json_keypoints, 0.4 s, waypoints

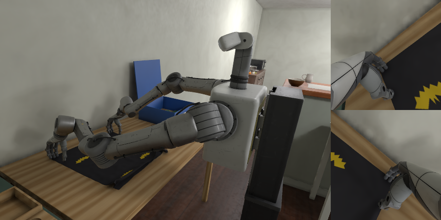R 837 -202 801, -11 0 -99, 99 4 -11, 66, tips 12 10 134, 25 92 135, 6 92 135, -11 92 132. L 843 211 801, -10 1 -99, -99 7 10, 65, tips 12 -11 134, 24 -93 135, 7 -91 135, -11 -93 131. Base. Camera -94 855 1426, 44 -84 -31, -87 -49 7
{"right": {"points": [850.3, -201.1, 920.1, 794.7, -203.6, 805.5, 879.6, -199.9, 796.2], "thumb": [12.0, 10.2, 133.9], "index": [24.9, 92.1, 135.4], "middle": [6.4, 91.9, 135.1], "ring": [-11.2, 92.1, 131.5]}, "left": {"points": [855.9, 209.7, 920.1, 801.1, 213.3, 805.2, 885.8, 207.7, 796.3], "thumb": [12.1, -10.6, 133.7], "index": [24.3, -93.0, 135.3], "middle": [6.7, -91.2, 135.4], "ring": [-11.4, -92.6, 131.4]}, "base": [0.0, 0.0, 0.000]}

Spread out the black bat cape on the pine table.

{"right": {"points": [868.1, -202.2, 917.7, 811.9, -205.1, 803.1, 898.4, -201.1, 793.7], "thumb": [11.8, 10.2, 133.9], "index": [23.8, 92.3, 135.4], "middle": [7.4, 94.7, 136.1]}, "left": {"points": [869.4, 210.6, 918.1, 814.1, 213.7, 803.2, 899.6, 208.8, 794.2], "thumb": [11.8, -11.2, 133.7], "index": [25.5, -92.1, 135.8], "middle": [5.7, -93.7, 135.6], "ring": [-11.4, -92.7, 131.4]}}
